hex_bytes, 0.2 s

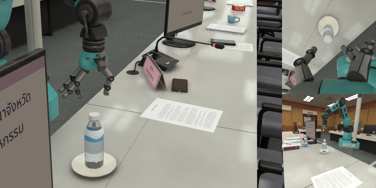R -115 401 941, -1 100 -1, -91 -1 -42, 59, tips 0 -38 122, 19 85 110, 0 36 123, -19 86 109. Camera 650, 2 39 92, 100 -5 0

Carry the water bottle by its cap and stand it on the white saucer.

done
